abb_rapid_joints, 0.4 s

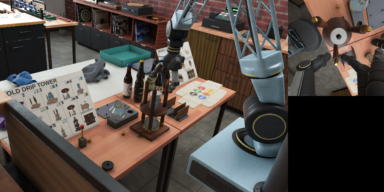R joints -26 21 -48 124 22 42 -14, 553 -133 258, 2 -2 -100, 92 -38 2, 31, tips 0 -28 176, 30 118 163, 0 26 178, -30 122 159. Torso joints 505. Base. Camera -95 791 772, 58 -67 -46, -72 -69 10
MoveAbsJ [-26.3,20.9,-47.8,124.2,22.3,42.3,-13.7], vmax, fine, tool0;
g_MoveTo 30.8;
Set_thumb [0.0,-28.1,175.7];
Set_index [30.3,117.9,163.0];
Set_middle [0.0,26.0,177.5];
Set_ring [-30.3,122.1,159.0];
Set_torso [505.2];
Set_base [0.0,0.0,0.0];

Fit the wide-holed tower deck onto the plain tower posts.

MoveAbsJ [-27.4,19.7,-48.8,123.7,20.7,43.7,-12.3], vmax, fine, tool0;
g_MoveTo 30.4;
Set_thumb [0.0,-28.3,175.7];
Set_index [30.3,124.7,157.3];
Set_middle [0.0,26.7,177.6];
Set_ring [-30.3,124.1,157.3];
Set_base [-0.2,0.0,0.0];
